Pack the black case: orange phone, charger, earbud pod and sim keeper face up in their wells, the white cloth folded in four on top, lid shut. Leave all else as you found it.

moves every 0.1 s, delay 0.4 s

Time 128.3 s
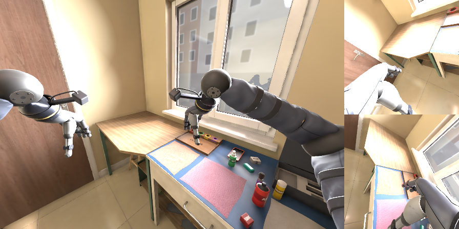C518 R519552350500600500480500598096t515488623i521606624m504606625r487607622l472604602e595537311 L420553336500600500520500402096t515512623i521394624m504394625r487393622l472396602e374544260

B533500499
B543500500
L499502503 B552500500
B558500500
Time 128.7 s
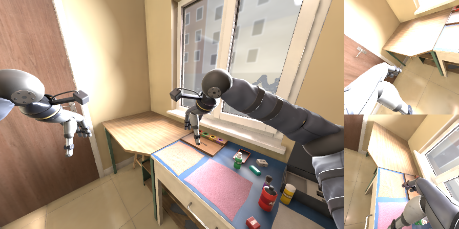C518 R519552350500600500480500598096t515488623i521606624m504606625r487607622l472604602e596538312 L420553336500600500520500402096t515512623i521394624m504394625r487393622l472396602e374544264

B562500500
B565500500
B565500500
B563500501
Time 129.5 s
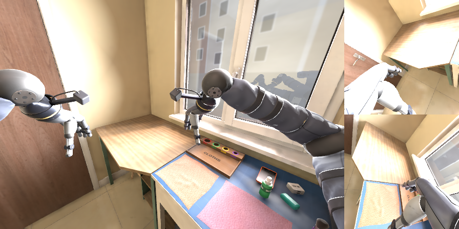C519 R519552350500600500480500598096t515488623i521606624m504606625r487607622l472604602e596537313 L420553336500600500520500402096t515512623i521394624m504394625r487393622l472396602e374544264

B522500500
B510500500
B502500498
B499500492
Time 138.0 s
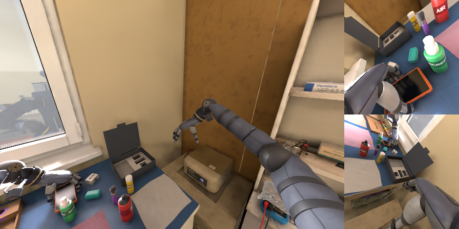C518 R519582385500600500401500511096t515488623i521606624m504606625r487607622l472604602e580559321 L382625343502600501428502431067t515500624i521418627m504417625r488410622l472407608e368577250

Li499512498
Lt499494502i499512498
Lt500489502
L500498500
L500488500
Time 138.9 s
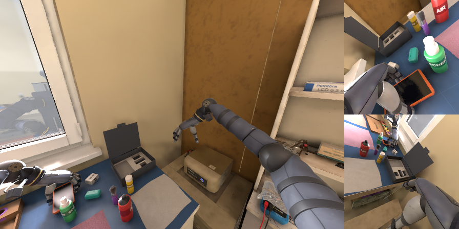C518 R519582385500600500401500511096t515488623i521606624m504606625r487607622l472604602e580559321 L382625343501600501428502431064t515505624i520427626m504426626r488410622l473408608e368576250

L501463501
L505463504
L510465506501501500500
L518470511
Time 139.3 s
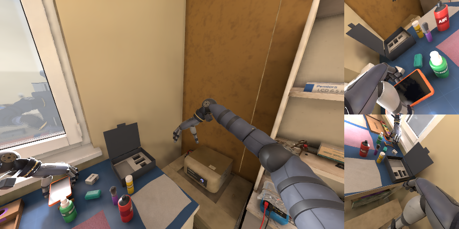C518 R519582385500600500401500511096t515488623i521606624m504606625r487607622l472604602e580559321 L382610343502600501428502431064t515505624i520427626m504426626r488410622l473408608e367570250

L525475517
L533481523e512490523
L540486527e515489528
L543488529
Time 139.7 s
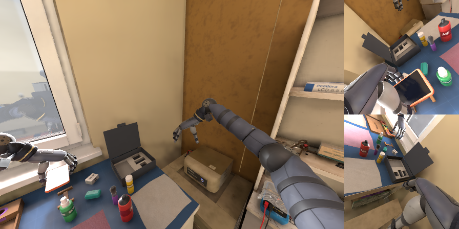C518 R519582385500600500401500511096t515488623i521606624m504606625r487607622l472604602e581559321 L384596344502600502427502431064t515505624i520427626m504426626r488410622l473408608e368567253

L543488529
L543489529
L543489528501500499500
L543488528
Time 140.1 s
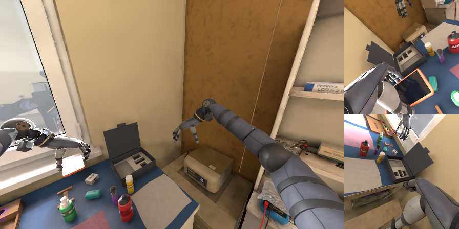C518 R519582385500600500401500511096t515488623i521606624m504606625r487607622l472604602e581558321 L398588354502600502427503431064t515505624i520427626m504426626r488410622l473408608e373562263

L542490529
L542499528e533493526
L538510526e530496521
L526528518
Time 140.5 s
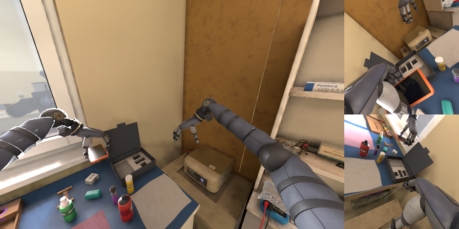C518 R519582385500600500401500511096t515488623i521606624m504606625r487607622l472604602e580558321 L419582368503600502427503431064t515505624i520427626m504426626r488410622l473408608e387559280

L513543509
L504551503
L501550500501500499500
L499541499
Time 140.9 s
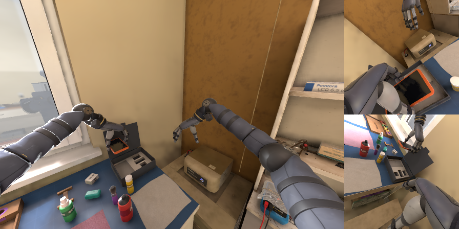C518 R519582385500600500401500511096t515488623i521606624m504606625r487607622l472604602e580559321 L436584380503600502427503432064t515505624i520427626m504426626r488410622l473408608e400558290

L500529499
L500514500
hold
hold
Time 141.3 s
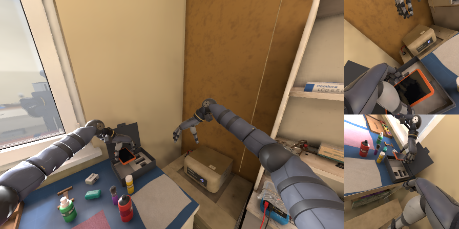C518 R519582385500600500401500511096t515488623i521606624m504606625r487607622l472604602e581559321 L438604381503600503427504431064t515505624i520427626m504426626r488410622l473408608e400568290

hold
L500499499
L500500499501500501500
L500506499501500504500
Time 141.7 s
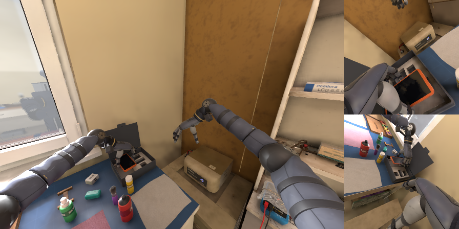C518 R519582385500600500401500511096t515488623i521606624m504606625r487607622l472604602e581559321 L438612381503600503427504431064t515505624i520427626m504426626r488410622l473408608e399572289

L500512499501500506500e499499500
L501514499500500505500
L500513499
L500513499
L500512500
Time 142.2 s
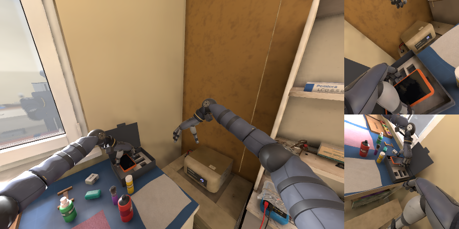C518 R519582385500600500401500511096t515488623i521606624m504606625r487607622l472604602e581559321 L438613381501600504427503431064t515505624i520427626m504426626r488410622l473408608e399572289

L500507500
hold
Lt500492500i501499499
Lt501487500
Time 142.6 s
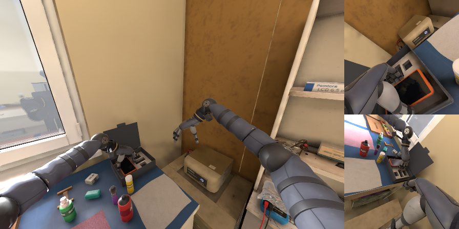C518 R519582385500600500401500511096t515488623i521606624m504606625r487607622l472604602e580558321 L438619381496600504427500431064t515505624i520427626m504426626r488410622l473408608e399574288

Lt501484500i501493500m500495500
Lt500481500i499492500m500493500
Lt498482499i498493500m500494499
Lt497486500i497499500m500500499
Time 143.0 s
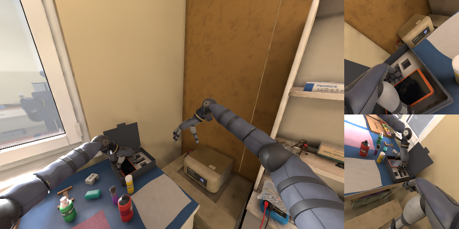C518 R519582385500600500401500511096t515488623i521606624m504606625r487607622l472604602e580559321 L438621381497600504427500431064t515505624i521426626m504426626r488410622l473408608e399575289

Lt497493501i498507501m500508499
Lt498495502m501511499
hold
hold
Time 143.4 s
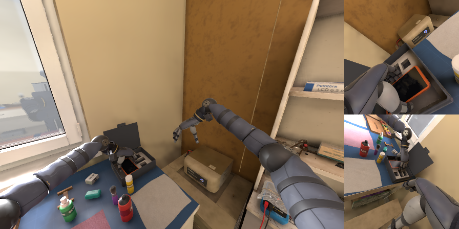C518 R519582385500600500401500511096t515488623i521606624m504606625r487607622l472604602e580559321 L438621381496600504427500431064t516494624i520414625m504415626r488410622l473408608e399575288

hold
hold
L501497501493500503500
L502495501488499505500
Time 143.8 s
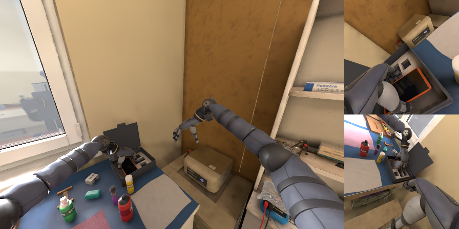C518 R519582385500600500401500511096t515488623i521606624m504606625r487607622l472604602e580559321 L438621381497600504427500431064t513496625i518417626m504417626r488410622l473408608e399575289

L504495501491500504500t503505499
Lt505504499
Lt507501498m500507499
Lt504497499i499502500m500505499
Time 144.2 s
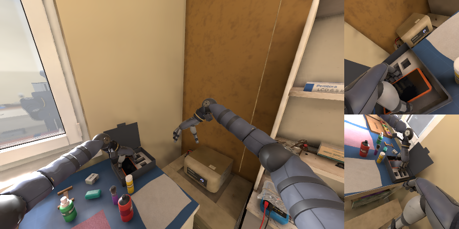C518 R519582385500600500401500511096t515488623i521606624m504606625r487607622l472604602e581559321 L438620381494600497427494431064t513497625i518418626m504418626r488410622l473408608e402574290

Lt499499499m500503499
Lt496502500i500501500
Lt496501501i503506499m500507501
Li504510500m499506502
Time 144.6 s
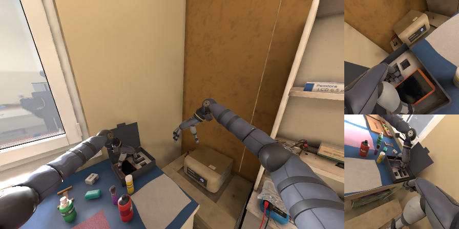C518 R519582385500600500401500511096t515488623i521606624m504606625r487607622l472604602e581559321 L438619381492599492428489432062t519500624i518421626m504424625r488410622l473408608e407571293

Li503509500m499506502
Li501508500m499507501
Li500509499m500508500
Li499510499m500506499
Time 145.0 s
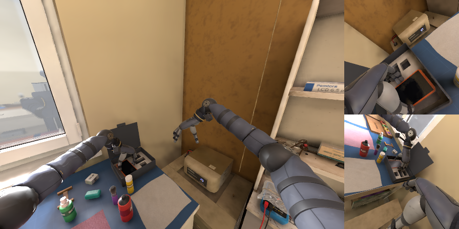C518 R519582385500600500401500511096t515488623i521606624m504606625r487607622l472604602e580558321 L438619381492599492428489432057t516501624i521427626m504430626r488410622l473408608e406571293

Li499504499m501502498
Li499500500
L500500500i500498500
Li500498500m500499500
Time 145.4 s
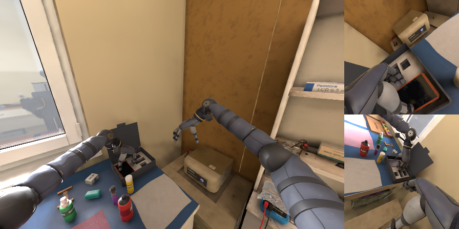C518 R519582385500600500401500511096t515488623i521606624m504606625r487607622l472604602e580558321 L438619381492599492428489432048t515500624i521437626m503438627r488410622l473408608e406571293

hold
hold
hold
hold
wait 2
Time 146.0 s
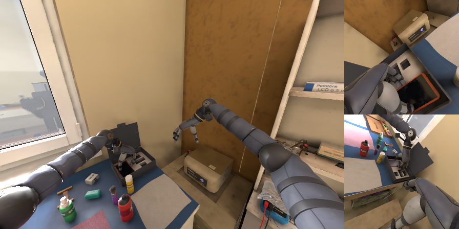C518 R519582385500600500401500511096t515488623i521606624m504606625r487607622l472604602e580559321 L438619381492599492428489432047t516500624i521438625m504438625r488410622l473408608e406571293

L501487499502497501500
L500472499504494502500
L496459497505491503500e482478491
L491455493506490504500e478473489
L480459488507489505500e472479482
L470468483507488506500e468484476
L462477479506489506500
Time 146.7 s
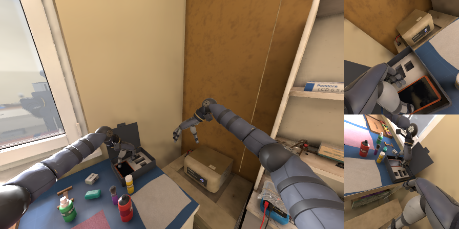C518 R519582385500600500401500511096t515488623i521606624m504606625r487607622l472604602e580558321 L438611381490599495432490427047t516500624i521438625m504438625r488410622l473408608e404568292

L458483476505490505500
L456487476505490505500
L456488476505490505500
L457492476505490506500e476494468
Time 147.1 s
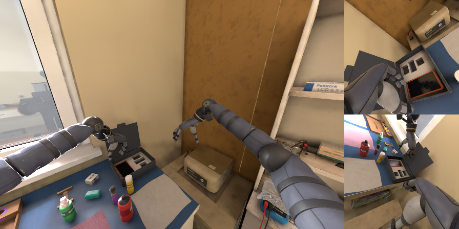C518 R519582385500600500401500511096t515488623i521606624m504606625r487607622l472604602e580559321 L426594374481598504448494415047t516500624i521438625m504438625r488410622l473408608e388558281

L459499478505489507500
L468516483505488507500
L479535488505487508500
L490547494504488508500
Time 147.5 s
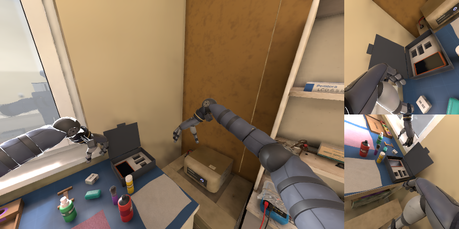C518 R519582385500600500401500511096t515488623i521606624m504606625r487607622l472604602e580558321 L406589364472596509462497408047t516500624i521438625m504438625r488410622l473408608e376556267

L498549499503490507500
L501541500503492505500
L501530500502494504500
L501516500
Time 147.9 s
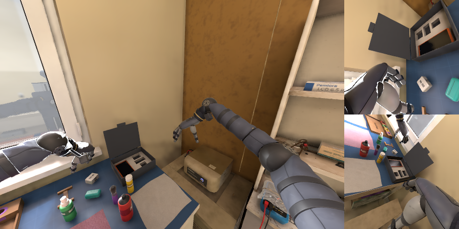C518 R519581385500600500401500511096t515488623i521606624m504606625r487607622l472604602e580558321 L396598358461592510478501402047t515500624i521438625m504438625r488410622l473408608e371558260

hold
hold
hold
Lt499482500i500493500m500512494r500513500l496500500
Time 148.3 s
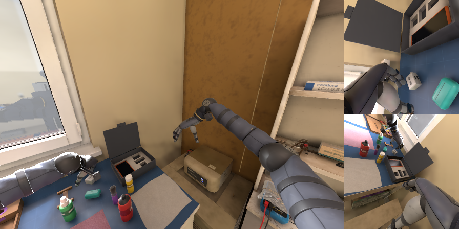C518 R519581385500600500401500511096t515488623i521606624m504606625r487607622l472604602e580558321 L395614358454588508488503401047t516500624i521438625m504438625r488410622l473408608e372566261

Lt500480500i500487502r497510501l498513504
Lt500484500i500486502m501512494r497514499l498513503
Li500486501m501511493r499513498l498513503
Li500486500m501511492r501513497l499513501
Li500486500m500510492r502512496l501513501
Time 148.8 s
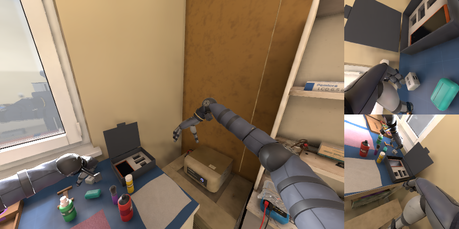C518 R519581385500600500401500511096t515488623i521606624m504606625r487607622l472604602e580558321 L396615358454588508488503401036t515491625i521434625m504445622r488417622l471409609e373566262

Li500488499m500509491r502512496l503512500
Li500490499m500509491r501512495l504511499
Li500492499m500508491r501511494l504511498
Lm500507490r501511494l504511498
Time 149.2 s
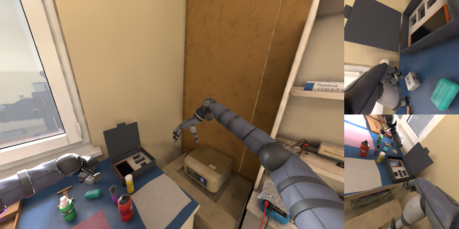C518 R519581385500600500401500511096t515488623i521606624m504606625r487607622l472604602e580558321 L395615358454588508488503401028t515480625i521415627m505459612r486433620l469428612e373566262

Li500494499m500505492r502510493l504511497
Li500494499m500503493r502510493l504510496
L500501500i500494498m500501494r501509492l504510496
L500510500r501508492l504510495
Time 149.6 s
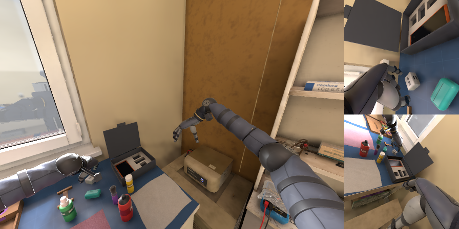C518 R519581385500600500401500511096t515488623i521606624m504606625r487607622l472604602e580558321 L395615358454588508488503401029t515480625i521401626m505471599r488450612l474445611e373566262

L500518500m500500496r501508491l504509495e501504501
L500519500m500500496r501507491
L500515500m500500496r501507491l502504497
L500510500m500499496r501506491l502502497
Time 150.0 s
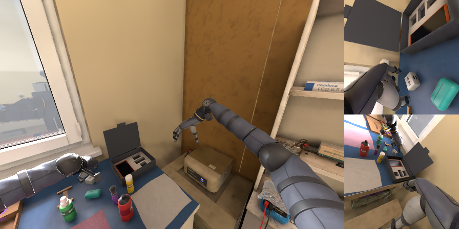C518 R519581385500600500401500511096t515488623i521606624m504606625r487607622l472604602e580558321 L395615358454588508488503401030t515480625i521396625m505474591r490461603l478456607e372566262

L500503500m500499496r501505490l502501498
Lm500499496r501505490l502501498
Lm500499496r500504491l503501497
Lt500503500i501497499m500499496r500502493
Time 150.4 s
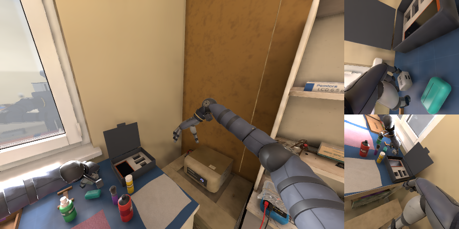C518 R519582385500600500401500511096t515488623i521606624m504606625r487607622l472604602e580558321 L395623358454588508488503401030t515480625i521396625m505473586r491471591l480466600e373569262

Lt500487500i501496499m500498497r500500495l503501497
Lt500481499m500498497r500499496l502501497
Lt500481499i500500499m500498497r500499496l502501497
Lt501486498i500503501m500498496r500499496l503501497
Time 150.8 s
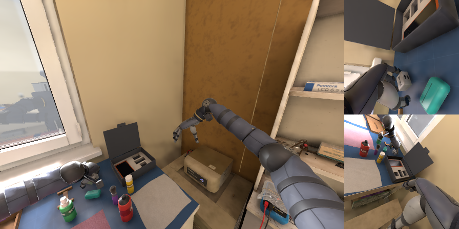C518 R519582385500600500401500511096t515488623i521606624m504606625r487607622l472604602e580558321 L395623358454588508488503401031t515480625i521395625m505472581r492476580l481468597e373569262

Li500505502m500499496r500498496l503502496
Li500507502m500499495r500498497
Li500502500m500499495r499498497l502501496
Lt500495498i500497498m500499495r499498497
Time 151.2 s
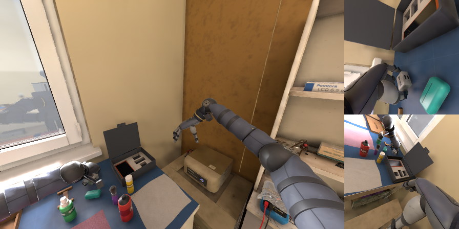C518 R519582385500600500401500511096t515488623i521606624m504606625r487607622l472604602e580558321 L395623358454588508488503401017t515463624i521393623m505469577r492475574l482469594e373569262

Lt500492497i499498499m501499496r499498497l502501496
Lt500492497i499502500m501498496r500498497l502501496
Lt500493497i499508502r500498497l502501496
Lt500495497i500510502m500498497r500497498l502501496
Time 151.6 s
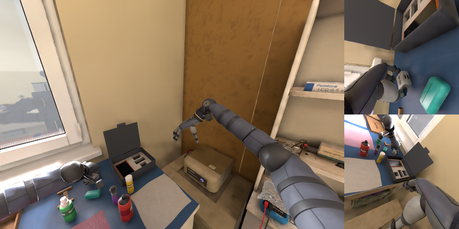C518 R519582385500600500401500511096t515488623i521606624m504606625r487607622l472604602e580558321 L395623358454588508488503401011t516458623i522398625m505467573r491472569l482471590e373569262

L500498500t500497498m500498497r499497498l502501496
L500488499500503500500t501497498m500497497r499497498l502501496
L501476499501506500500t502495497r499497498l502500496
L503468501501509500500t503493497m500497498r500497498l502500496
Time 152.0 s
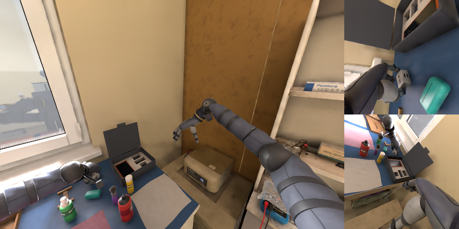C518 R519582385500600500401500511096t515488623i521606624m504606625r487607622l472604602e580558321 L395623358454588508488503401008t516454622i521396624m506464569r491469564l482472586e373569262

L507467504500510500500
L515470509500512501500
L524477515500513501500e506487512
L533488521500512500500
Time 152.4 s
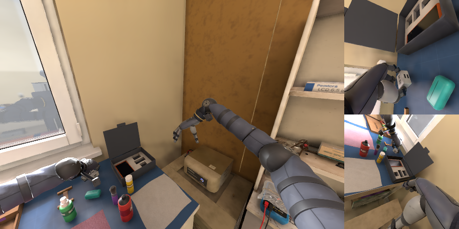C518 R519582385500600500401500511096t515488623i521606624m504606625r487607622l472604602e580558321 L396617358454588511483504402011t516456621i521399624m506461565r490465561l483473582e372567261

L540496526500512500500
L541501530500512500500
L539502533500511500500
L536503535500511500500
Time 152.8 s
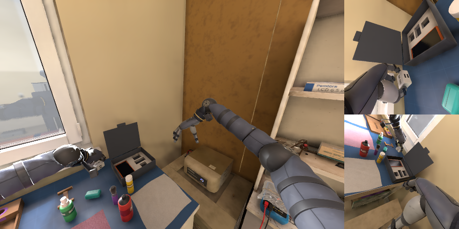C518 R519582385500600500401500511096t515488623i521606624m504606625r487607622l472604602e580558321 L406605365457588520463503407012t517456622i521399624m506459564r491464560l483473581e375562265

L534503538500511500500
L530503540501511500500
L527503539501511500500e536501527
L522502532501509500500
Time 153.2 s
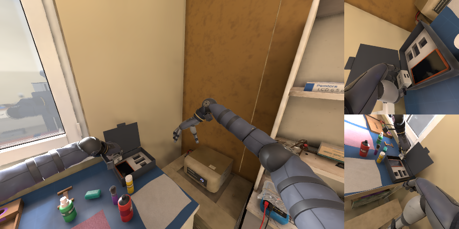C518 R519582385500600500401500511096t515488623i521606624m504606625r487607622l472604602e580558321 L423606379461588527447502415012t517456622i521399624m506459564r491464560l483473581e386563279

L516500524501506500500
L508500512
L501499504501501500500
hold
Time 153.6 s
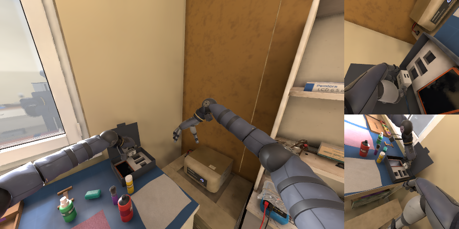C518 R519582385500600500401500511096t515488623i521606624m504606625r487607622l472604602e580559321 L434607394465588532436502423012t517456622i521399624m506459564r491464560l483473581e398564289

L499500499
L500502499
L500510501
L500518502501501501500
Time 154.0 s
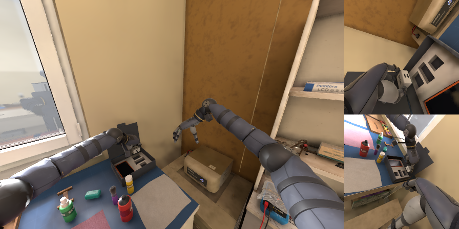C518 R519582385500600500401500511096t515488623i521606624m504606625r487607622l472604602e580559321 L437607399466588534433503426012t517456622i521399624m506459564r491464560l483473581e405565293

L500520501
L499517500
L500513500501500500500
L500512500
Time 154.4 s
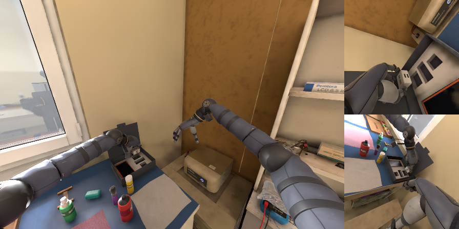C518 R519582385500600500401500511096t515488623i521606624m504606625r487607622l472604602e580559321 L437610400466588534433503426012t517456622i521399624m506459564r491464560l483473581e405566293

L500511500
L500511500
L500507500
hold
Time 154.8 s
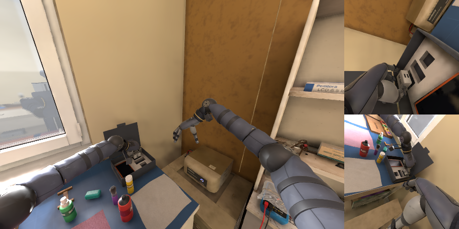C518 R519582385500600500401500511096t515488623i521606624m504606625r487607622l472604602e580559321 L437618400465587536432503427012t517456622i521399624m506459564r491464560l483473581e406570293

Lt501493497r499498499l502500496
Lt500493497
Lt499508501i500496500l502500496
Lt500516501i500496499l501500496
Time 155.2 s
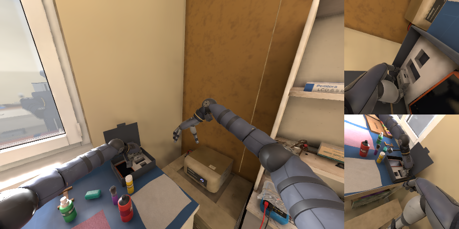C518 R519582385500600500401500511096t515488623i521606624m504606625r487607622l472604602e580559321 L437621400466587536432503427012t517456622i521399624m506459564r491464559l483473580e406572293

Lt502518501i500494498l501500496
Lt502520501i500495499l501500496
Lt501520501i500497500l502500496
Lt501512501l502499496
Lt500497501l501499496
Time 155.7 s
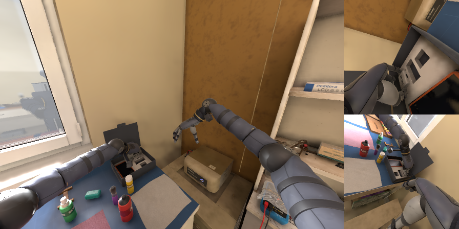C518 R519582385500600500401500511096t515488623i521606624m504606625r487607622l472604602e580559321 L437621400466587536432503427023t517466622i521396624m506459564r490462558l483473576e406572293

Lt499488501i500497499l501499496
Lt500488500l501499496
Lt503492500l501499496
Lt504495500i500501500
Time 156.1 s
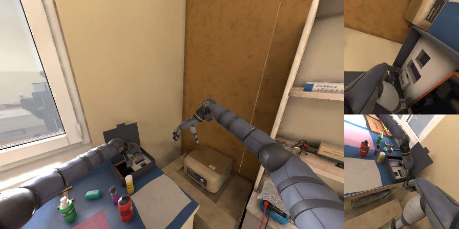C518 R519582385500600500401500511096t515488623i521606624m504606625r487607622l472604602e580559321 L437621400466587536432503427043t517484623i521392623m506459564r490462558l483472572e406572293

Lt505495500l501499497
Lt505497500i500503501l501499497
Lt506498500l501498497
L501502500t507499500l500498497
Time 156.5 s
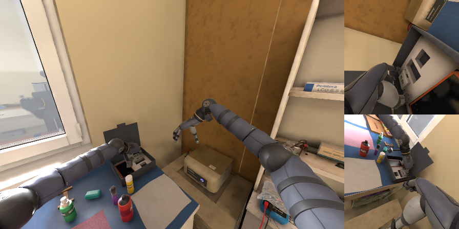C518 R519582385500600500401500511096t515488623i521606624m504606625r487607622l472604602e580559321 L437621400465587536432503427034t516473624i522389622m506459564r490462558l482471567e406572293

Ll500498497
Ll500498497
Lt506499500l500498497
L500495499499502499500t506499500l500498497
L497483496498503499500l500498497
L491474487497505498500t499499500l500498497e482487491
L485473474496508497500t492499499l500498497e470487483
